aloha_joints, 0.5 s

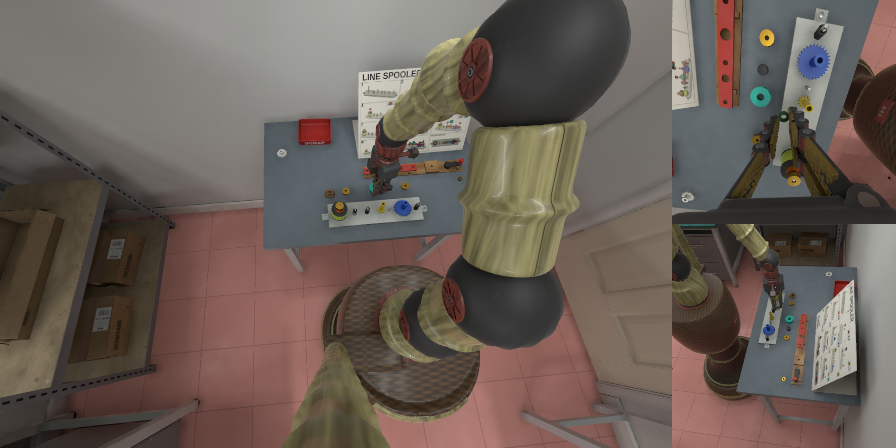R joints -4 6 31 115 0 28 -100, 455 33 113, -1 0 -100, -97 -25 1, 15. Torso joints 231. Camera 32 189 896, 36 -2 -93, -4 -100 0
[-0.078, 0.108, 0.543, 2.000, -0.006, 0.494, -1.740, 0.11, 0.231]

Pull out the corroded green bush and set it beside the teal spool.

[-0.174, 0.239, 0.540, 1.863, 0.010, 0.497, -1.658, 0.07, 0.231]
